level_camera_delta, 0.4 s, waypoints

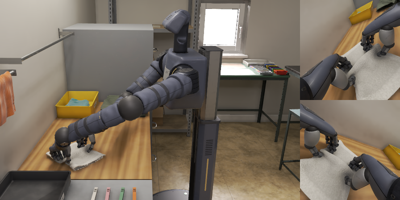R -309 712 1286, -15 98 -13, -91 -8 40, 31, tips 16 30 122, 21 74 125, 4 80 125, -12 78 122, -27 80 109. L -379 713 1192, 8 98 17, 63 8 -77, 31, tips 16 -30 122, 21 -73 125, 4 -79 125, -12 -78 122, -28 -80 109. Base. Camera 731, 0 33 94, 100 -1 0

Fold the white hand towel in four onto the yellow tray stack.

R499503501500500500491t499502500i500494500m500493500r500491500l500491500 L500505500500500500493t499499501i500505499m500507500r500508500l500509500 B500500500
